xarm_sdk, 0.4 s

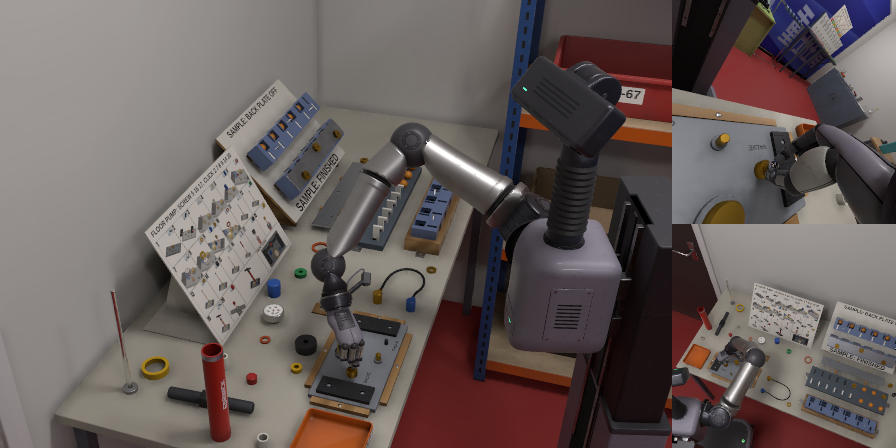R 413 -52 48, 0 0 -100, -41 91 0, 3, tips 13 28 104, 13 50 105, 5 38 52, -8 36 47. Base. Camera 400 1149 1126, 3 -85 -53, -100 -4 0
arm.set_servo_cartesian([412.7, -51.5, 48.0, 179.9, -0.1, -155.9])
arm.set_gripper_position(34)
arm.move_thumb(12.8, 28.1, 104.5)
arm.move_index(13.2, 49.7, 105.5)
arm.move_middle(5.4, 37.9, 52.4)
arm.move_ring(-8.3, 35.7, 46.9)
base.move(0.0, 0.0, 0.0)

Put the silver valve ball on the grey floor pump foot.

arm.set_servo_cartesian([412.5, -51.4, 41.8, 179.9, -0.1, -155.9])
arm.set_gripper_position(0)
arm.move_thumb(13.8, 37.0, 101.8)
arm.move_index(14.4, 40.4, 102.5)
arm.move_middle(5.4, 38.0, 52.3)
arm.move_ring(-8.2, 35.7, 46.9)
base.move(0.1, 0.1, 0.0)
